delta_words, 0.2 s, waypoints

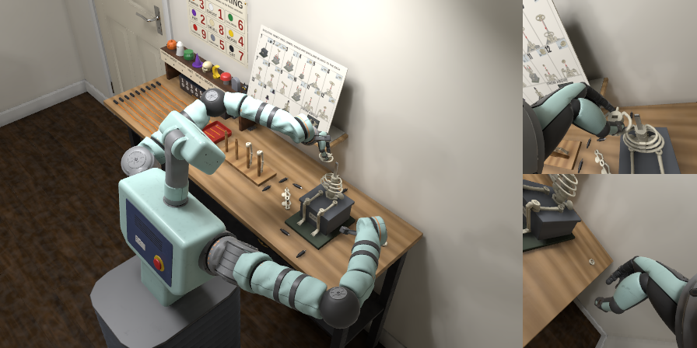R 352 1219 981, -1 100 0, 62 0 79, 17, tips 13 18 104, 13 61 105, 5 36 62. L 232 1121 1303, 38 92 -14, -30 -2 -95, 11, tips 13 -21 104, 13 -54 106, 6 -37 56. Base. Camera 1409, 1 68 73, 100 -1 0

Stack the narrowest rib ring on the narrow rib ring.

R right 0 open 1t500500500i500499500m500500500 L right 9 up 4 away 2 ccw 2 close 11t501493499i501507499m500499498 B500500500
